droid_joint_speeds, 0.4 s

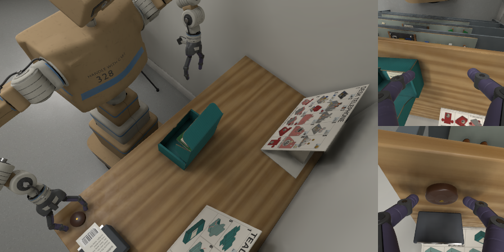R joints 123 108 -118 124 -60 -18 13, 352 -516 862, 58 -2 -81, 3 100 0, 69, tips 0 -43 146, 0 43 147. L joints 145 45 -115 135 -63 20 92, 342 229 1001, 26 -17 -95, 3 99 -17, 82, tips 0 50 146, 0 -49 147. Torso joints 428. Base. Camera 673 -370 1755, -21 42 -88, 80 59 8

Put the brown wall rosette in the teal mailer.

[-0.02, -0.01, -0.04, -0.01, 0.05, -0.02, -0.02, 0.45, 0.000, 0.000, 0.000, 0.000, 0.000, 0.000, 0.00, 0.00, 0.00, 0.00, 0.00, 0.00, 0.00, 0.34, 0.000, 0.000, 0.000, 0.000, 0.000, 0.000, 0.000, 0.000, 0.000, 0.000]
